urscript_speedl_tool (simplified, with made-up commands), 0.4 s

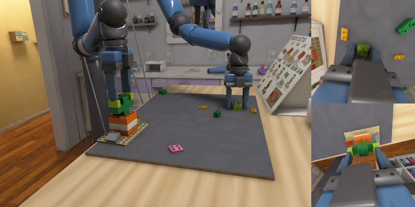R -114 174 704, 0 100 0, -38 0 -93, 72. L 301 292 893, 0 100 0, -99 0 12, 49. Base. Camera 321, -1 29 96, 100 5 0

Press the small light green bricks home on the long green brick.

right: speedl(in_tool([0.000, 0.000, -0.026, 0.00, 0.00, 0.00]), a=5)
right: rq_move(60)
left: speedl(in_tool([0.000, 0.000, 0.000, 0.00, 0.00, 0.00]), a=5)
left: rq_move(121)
set_base([0.000, 0.000, 0.000])
